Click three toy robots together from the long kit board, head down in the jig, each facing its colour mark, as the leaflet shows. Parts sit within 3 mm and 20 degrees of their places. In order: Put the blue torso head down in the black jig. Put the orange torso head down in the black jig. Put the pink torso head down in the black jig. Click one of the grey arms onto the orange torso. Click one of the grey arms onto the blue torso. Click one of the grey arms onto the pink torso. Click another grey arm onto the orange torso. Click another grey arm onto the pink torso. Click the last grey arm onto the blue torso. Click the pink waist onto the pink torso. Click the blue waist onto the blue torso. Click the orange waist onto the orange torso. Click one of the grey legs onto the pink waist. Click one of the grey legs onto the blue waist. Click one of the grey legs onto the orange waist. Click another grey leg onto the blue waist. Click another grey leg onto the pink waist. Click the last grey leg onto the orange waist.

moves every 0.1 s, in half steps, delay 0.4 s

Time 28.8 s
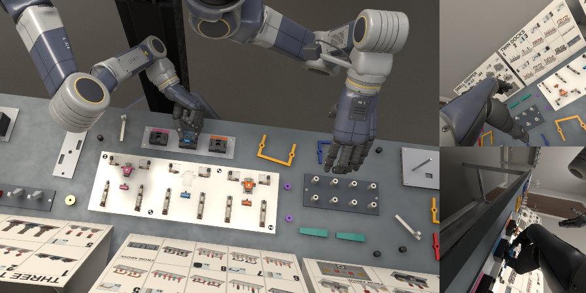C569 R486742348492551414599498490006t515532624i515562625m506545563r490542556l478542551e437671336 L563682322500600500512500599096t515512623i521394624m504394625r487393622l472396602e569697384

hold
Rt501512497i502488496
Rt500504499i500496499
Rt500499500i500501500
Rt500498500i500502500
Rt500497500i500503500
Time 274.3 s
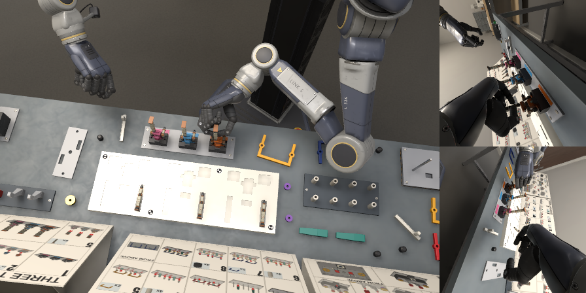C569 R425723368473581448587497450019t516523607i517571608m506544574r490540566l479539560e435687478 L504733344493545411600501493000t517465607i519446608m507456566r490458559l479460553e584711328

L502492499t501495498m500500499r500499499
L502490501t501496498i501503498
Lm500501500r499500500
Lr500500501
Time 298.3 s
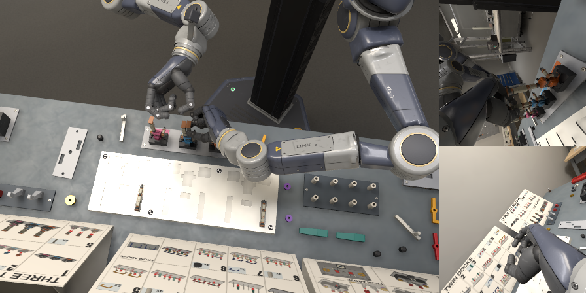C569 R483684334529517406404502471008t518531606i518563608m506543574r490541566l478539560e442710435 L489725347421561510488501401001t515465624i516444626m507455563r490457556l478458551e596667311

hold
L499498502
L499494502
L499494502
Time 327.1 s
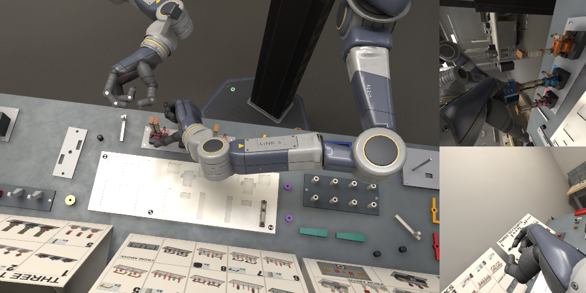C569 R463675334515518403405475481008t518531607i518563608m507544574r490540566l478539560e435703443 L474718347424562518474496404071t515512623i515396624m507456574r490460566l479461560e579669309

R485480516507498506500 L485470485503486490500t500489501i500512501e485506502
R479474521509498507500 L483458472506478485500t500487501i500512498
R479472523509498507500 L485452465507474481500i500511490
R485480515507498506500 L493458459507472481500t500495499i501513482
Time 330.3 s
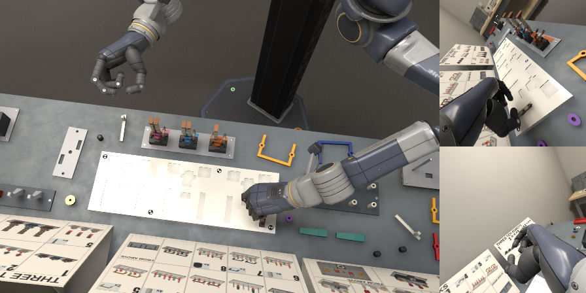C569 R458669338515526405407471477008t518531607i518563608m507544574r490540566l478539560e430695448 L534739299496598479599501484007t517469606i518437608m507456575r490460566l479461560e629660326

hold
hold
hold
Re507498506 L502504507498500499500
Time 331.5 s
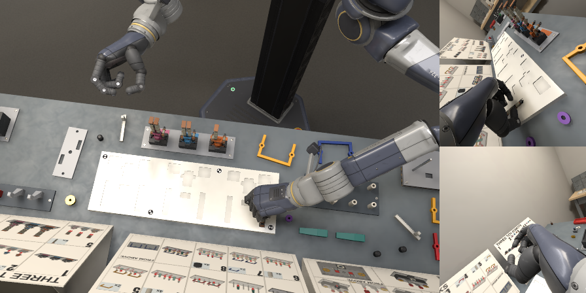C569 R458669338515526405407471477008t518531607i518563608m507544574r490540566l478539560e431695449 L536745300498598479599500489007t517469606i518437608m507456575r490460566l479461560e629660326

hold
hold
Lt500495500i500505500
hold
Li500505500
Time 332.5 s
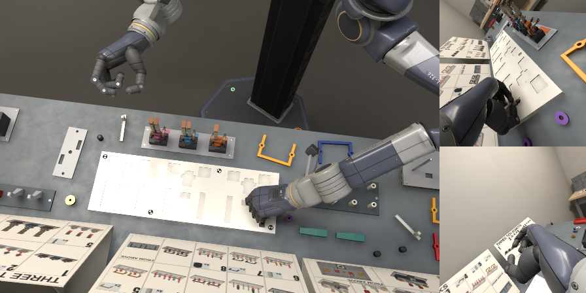C569 R458669338515526405407471477008t518531607i518563608m507544574r490540566l478539560e431695449 L536747300498598479599500489000t517464606i518442608m507456575r490460566l479461560e629662325

Lt500497498i500503497m500500497r500500497l500500498
Lt500497498
Lt501496499i501505498m500500497r500500497l501500497
Lt501495498m500500497r500500497
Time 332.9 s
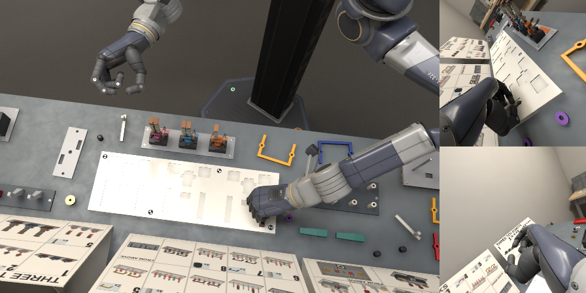C569 R458669338515526405407471477008t518531607i518563608m507544574r490540566l478539560e431695449 L536747300498598479599500489000t518465607i519445609m507456575r490460566l479461560e629661325

Li501506497m500500497r500500497l501499498
Lt500493497i501507496m500500497r500500497l500500498
Lm500500497r500500497l500500498
L499498502
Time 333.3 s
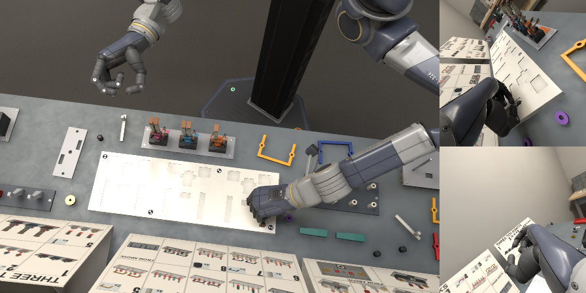C569 R458669338515526405407471477008t518531607i518563608m507544574r490540566l478539560e431695449 L536747300498598479599500489000t518465606i519446608m507456571r490460563l479461557e629661325

L499492502t501493497m500500497r500499497l500499498
L501484502
L501478502m500500497l500499498
L499474502
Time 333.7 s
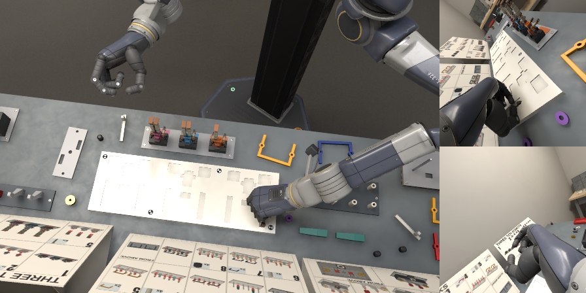C569 R458669338515526405407471477008t518531607i518563608m507544574r490540566l478539560e431695449 L536747300498598479599500489000t517465606i519446608m507456567r490460560l479460554e629661325

L499476502m500499498r499499499l500499498
L501480502
L499486502
L499492502r500498499
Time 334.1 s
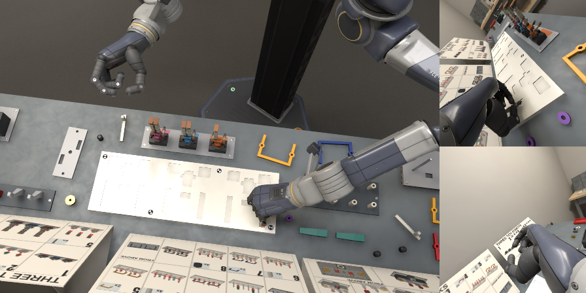C569 R458669338515526405407471477008t518531607i518563608m507544574r490540566l478539560e431695449 L536743300498598479599500489000t518465606i519446608m507456564r490459557l478459552e629660326

hold
hold
L501498502
hold
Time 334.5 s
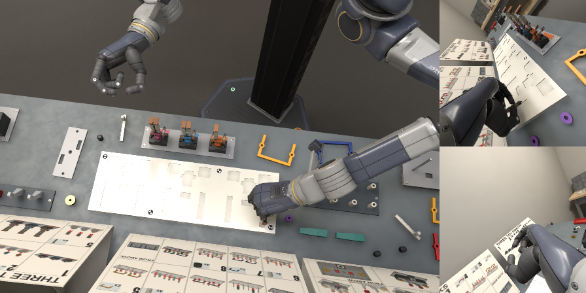C569 R458669338515526405407471477008t518531607i518563608m507544574r490540566l478539560e431695449 L536740300498598479599500489000t518465607i519446608m507455563r490458556l478458551e630657326

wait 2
Rt500497504i498504506
Rt500486514i497517515
Rt501470517i497533516
Rt500466513i499536509
Rt498473504
Rt497485499i501511498
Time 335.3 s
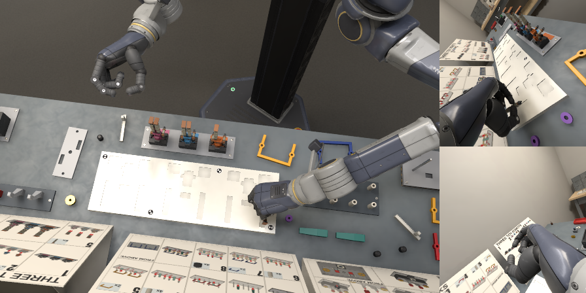C569 R458669338515526405407471477010t518529609i517566612m507544574r490540566l478539560e431695449 L536740300498598479599500489000t518465607i519446608m507455563r490457556l478458551e630657326

Rt497492498i500503499
Rt499496499
hold
Rt500514501i500486502 L498490501503498503500
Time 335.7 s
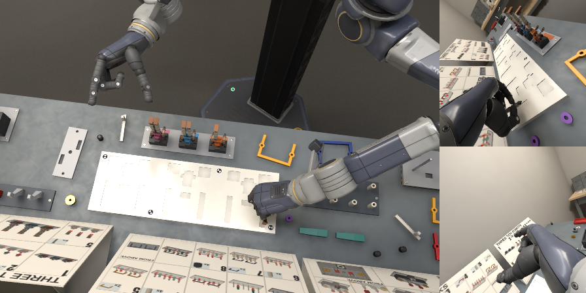C569 R458669338515526405407471477065t517494624i515604624m507544574r490540566l478539560e431695449 L536740300498598479599500489000t518465607i519446608m507455563r490457556l478458551e630657326

Rt500517502i500482502 L491474502512496508500
Rt500515501i500484501 L485460502520496512500
Rt500512500i500489500 L481450501527494516500
Rt500511500i500489500 L479444502530492519500
Rt500513500i500488500 L479442502530492519500
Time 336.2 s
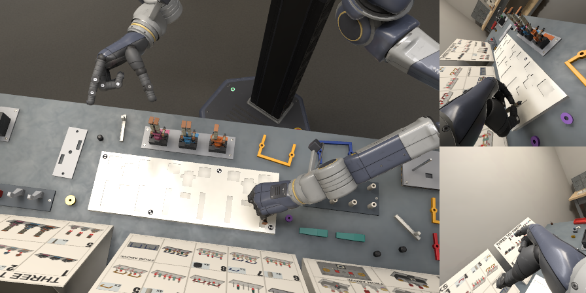C569 R458669338515526405407471477068t515491624i515603624m507544574r490540566l478539560e431695449 L535739300497598480599501489000t518465607i519446608m507455563r490457556l478458551e630657327

Rt500511500i500488500 L479446500530492519500
Rt500509500i500488500 L477448500532494520500
Rt500509500i500489500 L477450502532494520500e491534495
Rt500509500i500494500 L479452500532494520500
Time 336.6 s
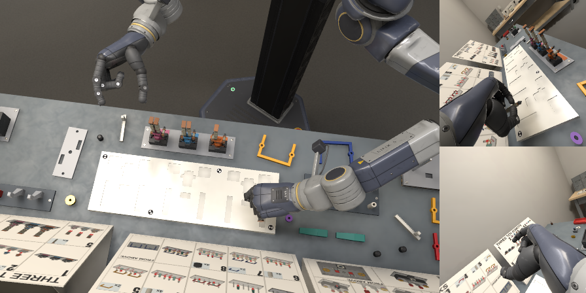C569 R458669338515526405407471477039t515510625i515583626m507544574r490540566l478539560e431695449 L531729301486599498599514495000t518465607i519446608m507455563r490457556l478458551e632662328

Rt500502499i500496499 L481454501532496520500
Rt501513496i502484495m500500498r500500498l501500498 L481456501530496519500
Rt500502499i500497499m499500500r499500500l501500500 L479458500530496519500
Rt501513497i502489497m499500499r500500499l500500498 L479460500531498521500
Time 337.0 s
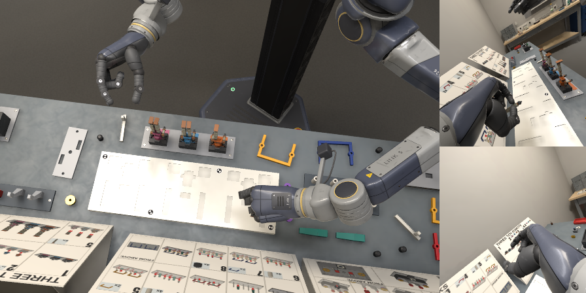C569 R458669338515526405407471477019t515522625i515569626m507544574r490540566l478539560e431695449 L526717301472594520596528505000t518465607i519446608m507455563r490457556l478458551e631668328

Rt502519494i503485494m500500497r500500497l500500498 L482464499531498521500
Rt499497502i499506502m500500501r500500501l500500501 L482466499532498520500
L482466499532498520500
Rm500500502r500500502l500500502 L482468499530498519500
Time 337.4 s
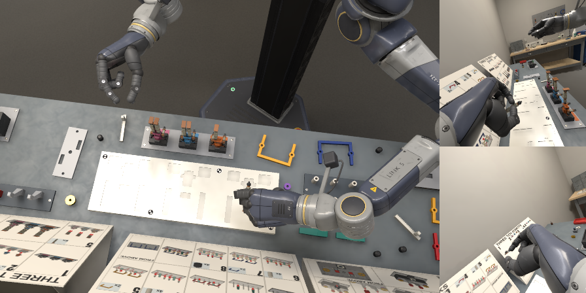C569 R458669338515526405407471477003t516532622i516556623m507544573r490540565l479539559e431695449 L521707302458581540591539516000t518465607i519446608m507455563r490457556l478458551e629674327

Rm500500501r500500501 L482472499530498519500
L482474499532500520500
L482476497531500521500
L482478497531500521500
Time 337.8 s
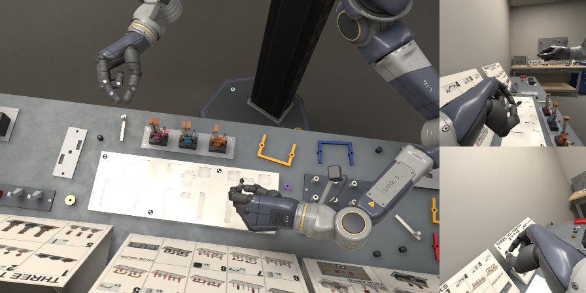C569 R458669338515526405407471477002t515534623i516559624m506544573r490540565l479539559e431695449 L516698301446562557584547528000t518465607i519446608m507455563r490457556l478458551e625681326

L482478497532498520500
L482480497530500519500
L483482495530500519500
L483484495532500520500
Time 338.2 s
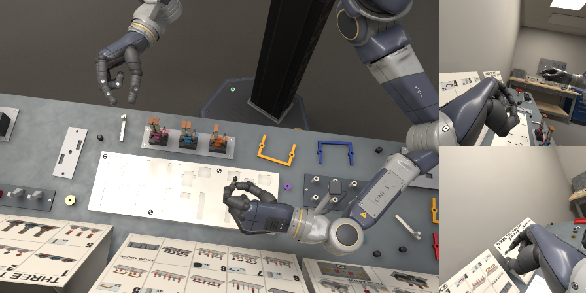C569 R458669338515526405407471477010t515529625i515563625m506544574r490540566l478539560e431695449 L512692301438538569576551540000t518465607i519446608m507455563r490457556l478458551e620688325

L483484495532500520500i501506497
L483484495532500520500
L483484493532500520500
L483486493532500520500
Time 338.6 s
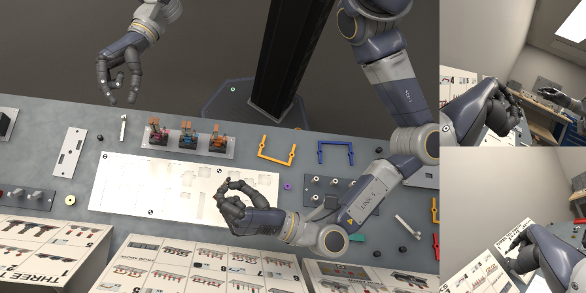C569 R458669338515526405407471477010t515529625i515564625m506544574r490540566l478539560e431695449 L507686300435511575569550552000t518465607i519446608m507455563r490457556l478458551e615695326

L483484493532500520500
L483484493532502520500
L483484493532502520500
L483482493532500518500
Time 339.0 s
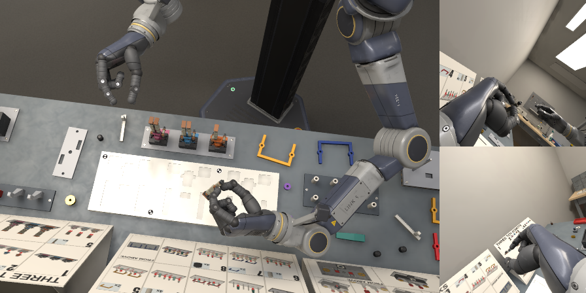C569 R458669338515526405407471477010t515529625i515564625m506544574r490540566l478539560e431695449 L504682298435483574562545564000t518465607i519446608m507455563r490457556l478458551e609703328

L483480493532500518500
L483480493532500518500
L484482491532502518500
L486480492532502518500
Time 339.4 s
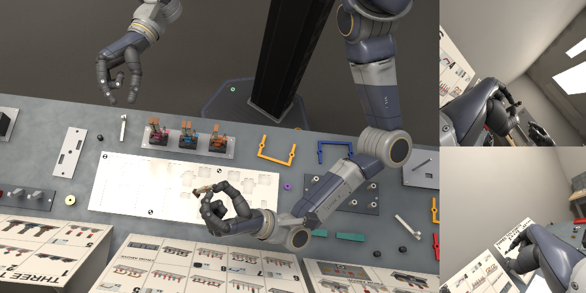C569 R458669338515526405407471477010t515529625i515564625m506544574r490540566l478539560e431695449 L500678295441456568557537574000t518465607i519446608m507455563r490457556l478458551e602709330

L486480492532500518500
L488478492532500520500
L488480492532502518500
L488480492532502518500
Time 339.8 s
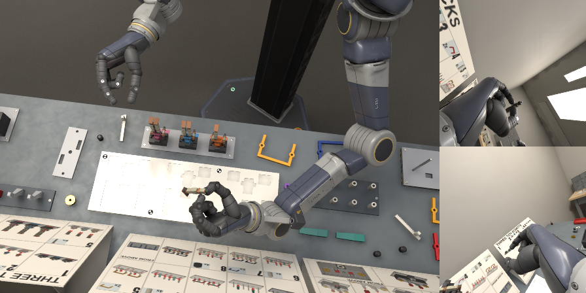C569 R458669338515526405407471477010t515529625i515564625m506544574r490540566l478539560e431695449 L496673292448434554553525581000t518465607i519446608m507455563r490457556l478458551e596715334

L490480491532502518500
L490482493532502518500
L491484493532502518500
L491486493532502518500
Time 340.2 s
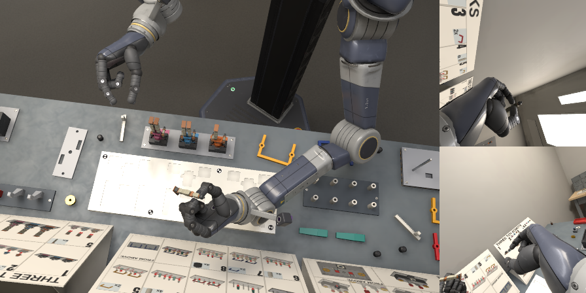C569 R458669338515526405407471477010t515529625i515564625m506544574r490540566l478539560e431695449 L493668289459416536551511585000t518465607i519446608m507455563r490457556l478458551e589720338

R507500498503498503500 L493490494532502518500
R514500487507496510500 L495492496533504516500
R522500475513494518500 L497496495535504516500
R529500465519492522500e479444448 L497500495534504518500
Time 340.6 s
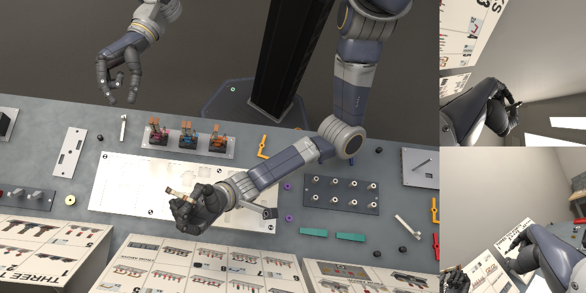C569 R458669338515526405407471477010t515529625i515564625m506544574r490540566l478539560e431695449 L491664286472405514552497585000t518465607i519446608m507455563r490457556l478458551e583723343

R534500460522492525500e480434440 L499504498532504518500
R536500460521492527500e489436437 L501508498533504516500
R538498461521492527500e496436434 L501510498533504516500
R538498461523490527500e502434436 L502514501533504516500
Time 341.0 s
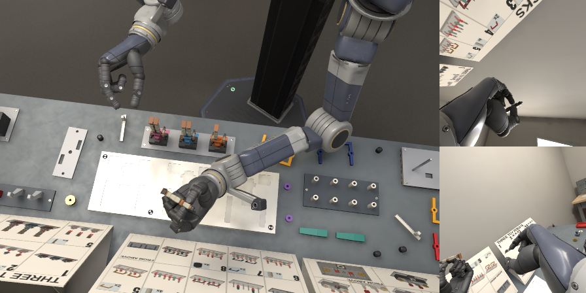C569 R460670335516533407410466473010t515529625i515564625m506544574r490540566l478539560e429691445 L490662284484402490556483581000t518465607i519446608m507455563r490457556l478458551e576727349

R537498459523490527500e504438441 L504518501533504516500
R535498458521492527500e513444439 L503522503533506516500
R534498460521492527500e513444446 L503526503534506514500
R534500462521490529500e521446450 L505530504534506514500e493502509
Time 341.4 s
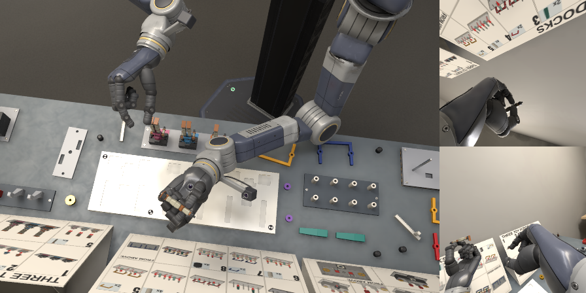C569 R467671326513550415420454461010t515529625i515564625m506544574r490540566l478539560e426676431 L490664282495406466561470573000t518465607i519446608m507455563r490457556l478458551e570729355

R533502464521490527500e524450451 L507534504535506514500e496506515
R533502464521490527500e528452452 L507536504535508514500
R533500464521490527500e530456454 L507538506534508512500
R535498464521490527500e534456455 L509540507534508512500
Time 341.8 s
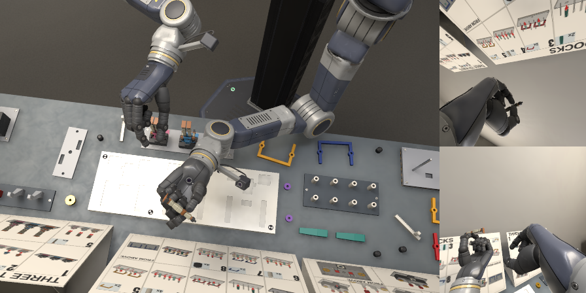C569 R474672317507567426434447447010t515529625i515564625m506544574r490540566l478539560e428663418 L491670281503418443568460562000t518465607i519446608m507455563r490457556l478458551e568730359

R537498465521490527500 L509544507534508512500
R539496465521490527500 L509544507534508512500
R537494465522490525500 L507542506531508509500
R537496467522488525500e549466460 L505536505523508507500t500492495
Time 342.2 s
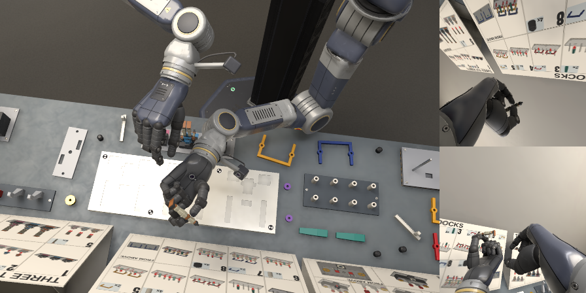C569 R481673309497578438450445433010t515529625i515564625m506544574r490540566l478539560e434652407 L492679281507436423575453546000t518465607i519446608m507455563r490457556l478458551e568731363

R535498466521488527500 L505524505517506505500
R532500468521490527500 L505514504512504503500
R528506468522490525500 L503508503506502502500
R521512469522490525500 L502504501504500501500
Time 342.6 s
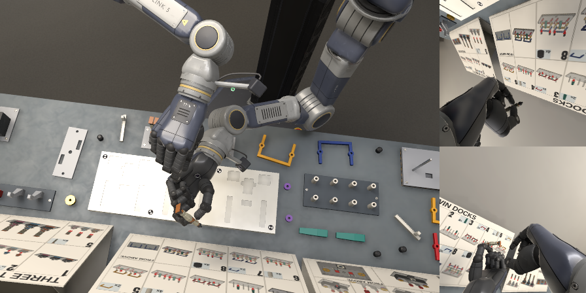C569 R489673301484586452466449421010t515529625i515564625m506544574r490540566l478539560e444644397 L493690281506458409581449529000t518465607i519446608m507455563r490457556l478458551e569733366

R515518469522488525500
R508522471521488527500
R505518481515492521500e535502481
R502508492e517498492
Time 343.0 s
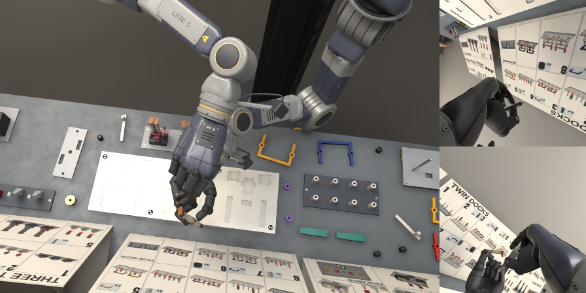C569 R495673294470589465482459410010t515529625i515564625m506544574r490540566l478539560e455640388 L494694282503467406583449521000t517464606i519445609m507455563r490457556l478458551e571733367

L501498504t501493497
R499498504500500500500
R501498504
hold
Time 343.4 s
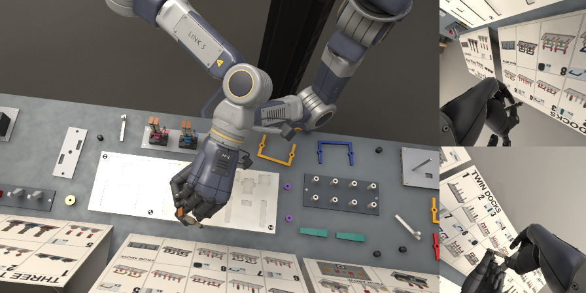C569 R497678287456587476496472404010t515529625i515564625m506544574r490540566l478539560e465640382 L494695281504468405583449521000t517464606i519445609m507455563r490457556l478458551e571733367

R502502499501498502500
R500510492508496509500
R499514489509496511500
R500510494508496509500
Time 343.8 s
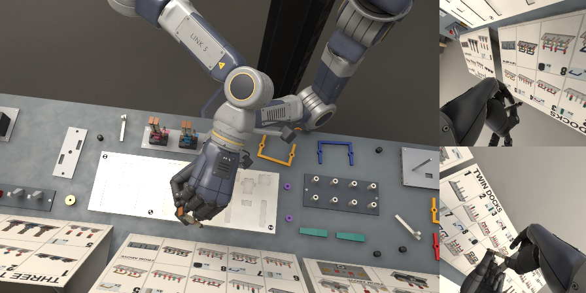C569 R496678287456587477496472404010t515529625i515564625m506544574r490540566l478539560e465640382 L494694282504468405583449521000t517464606i519446609m507455563r490457556l478458551e571733367

R501506498505498505500
hold
hold
hold
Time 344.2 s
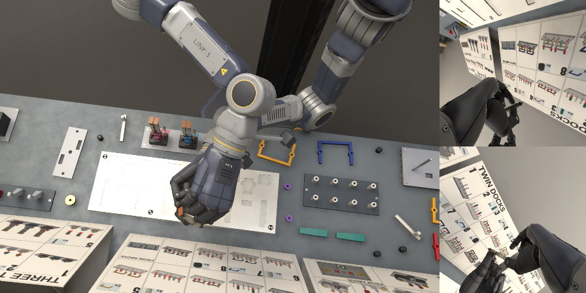C569 R496680285452585480500477403010t515529625i515564625m506544574r490540566l478539560e468641380 L494695282504468405583449521000t517464606i519446609m507455563r490457556l478458551e571733367

hold
hold
L499498504
R499498504
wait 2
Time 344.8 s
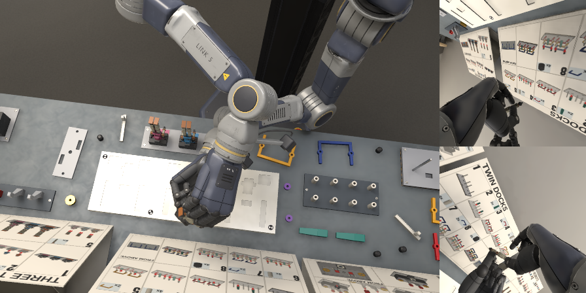C569 R496681285450584481501479402010t515529625i515564625m506544574r490540566l478539560e469641380 L494695282504468405583449521000t517464606i519446609m507455563r490457556l478458551e571733367

hold
R496504505491498502500
R493510509483496501500
R491512510481494501500
R493512510481494501500
R493514510481496501500
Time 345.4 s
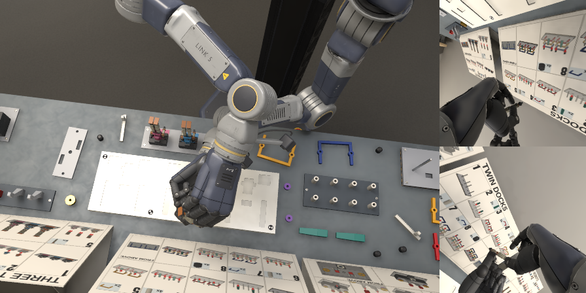C569 R496681285450584480501478402010t515529625i515564625m506544574r490540566l478539560e469641380 L494695282504468405583449521000t517464606i519446609m507455563r490457556l478458551e571733367

R493514509482496499500
R489518501e486508506
R487522494
R491514493498500499500
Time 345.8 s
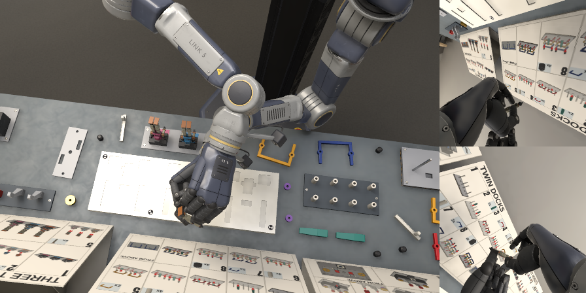C569 R494684286450580466505464407010t515529625i515564625m506544574r490540566l478539560e463643383 L494694282504468405583449521000t517464606i519446609m507455563r490457556l478458551e571733367

R496506499
hold
hold
hold
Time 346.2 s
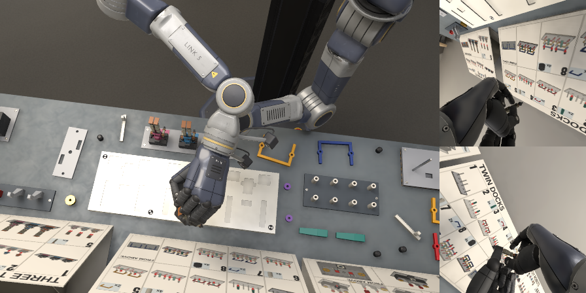C569 R492688285451578461506458409010t515529625i515564625m506544574r490540566l478539560e459645384 L494695282504468405583449521000t517464606i519446609m507455563r490457556l478458551e571733367

hold
Rt500506500i500496500
hold
Rt500507500i500495500 Lt501494497i501507495
Rt500506499i500495500
Rt500506500i500495500
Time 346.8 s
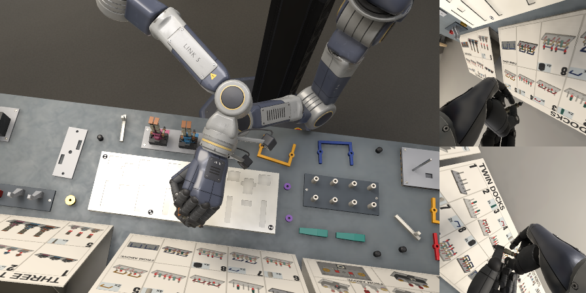C569 R492688285451578460506458410010t515529625i515564625m506544574r490540566l478539560e459645384 L494694282504468405583449521000t517464606i519446609m507455563r490457556l478458551e570733367

Rt500503499i500497499
Rt501508497i502492497m500500498r500500498l501500498
Rt501512495i502488495m500500497r500500497
Rt501513495i502487495l501501497
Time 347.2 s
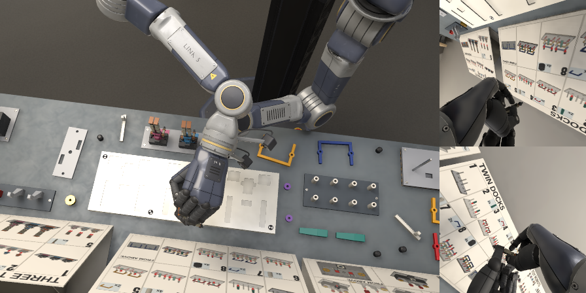C569 R492688285451578460506458410001t515536625i516560626m506544574r490540566l478539560e459645384 L494695282504468405583449521000t517465606i519446609m507455563r490457556l478458551e570733367

Rt501513496i502487495m500500497r500500497
Rm500500497r500500497l501500497
Rm500500497l500500498
Rm500500497r500500497l500500498
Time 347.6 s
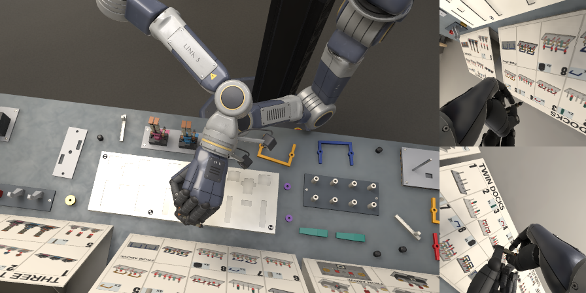C569 R492688285451578460506458410000t515537624i516558625m506544572r490540564l479539558e459645384 L494694282504468405583449521000t517465606i519446608m507455563r490457556l478458551e570733367

Rm500500497l500500498
hold
Rm500500497r500501497l500501498
hold
Lt501495498i501505497
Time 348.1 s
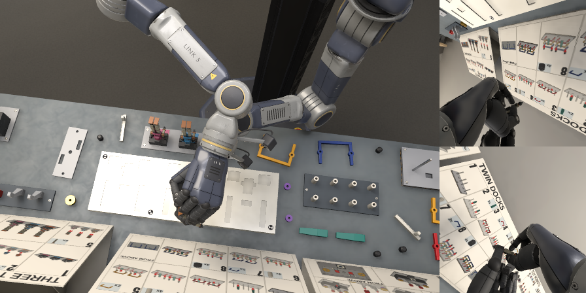C569 R492688285451578460506458410000t515537624i516558625m506544568r490540560l479540555e459645384 L494694282504468405583449521000t517465606i519446609m507455563r490457556l478458551e571733367

Rm500501497r500501499l500501499 Lt500498499i500502499
Lt500501500i500499500
Lt500503500i500498500
Rr499501499l500501499 Lt500504500i499496500
Lt500506500i499491500m500501503r500501502l500501501
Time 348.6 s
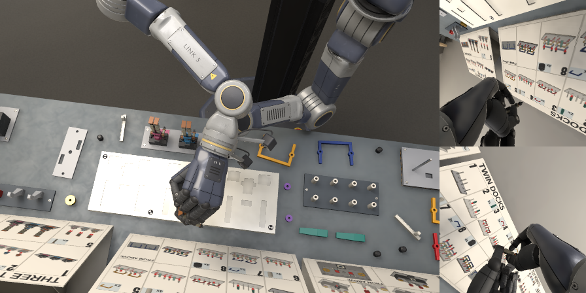C569 R492688285451578460506458410000t515537624i516558625m507544565r490541557l478541552e459645384 L494694282504468405583449521000t517465606i519446609m507455563r490457556l478458551e571733367

Lt500502500i499493499m500501506r500504504l501502505
Lt500501500r500501505l500501504
Lm499500506r500501503l501502504
Lm499500506r500499505l500501504
